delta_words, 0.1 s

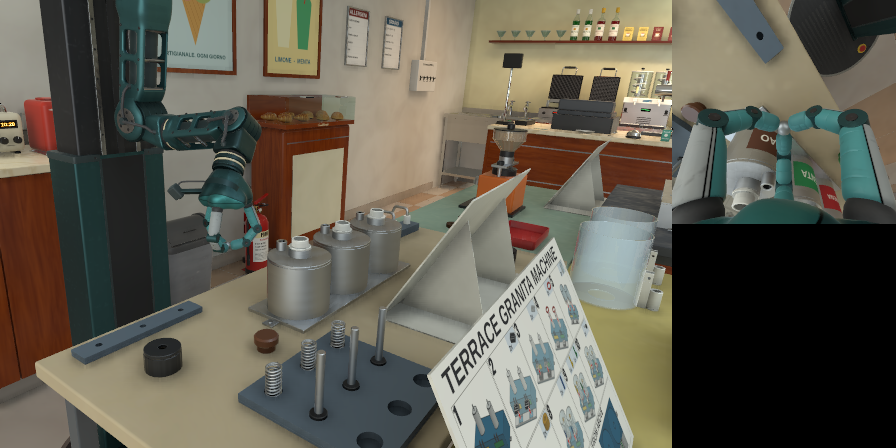R -197 335 882, 0 100 -1, 20 1 98, 13, tips 0 -15 135, 13 7 135, -12 7 135. Base. Camera 1246, 1 29 96, 100 -5 0

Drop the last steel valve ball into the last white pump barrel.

R right 43 up 8 away 38 tipaway 1 ccw 1 close 13t500503498i495497497m505497497 B500500500
